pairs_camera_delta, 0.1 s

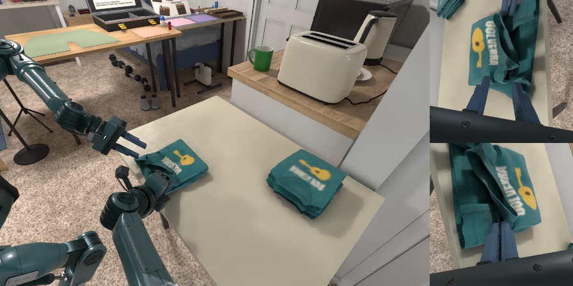R -134 124 641, 28 -7 96, 54 -81 -22, 3. L -245 23 699, 74 48 47, -64 72 28, 35. Base. Camera 553, 3 -74 -67

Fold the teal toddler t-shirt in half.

R: rotation rx=+0.1 ry=+0.0 rz=+0.0 grip=-1 | L: position x=-2 y=-2 z=-2 rotation rx=+4.9 ry=-0.7 rz=+7.6 | base forward=+0 left=+0 turn_left=+0.0
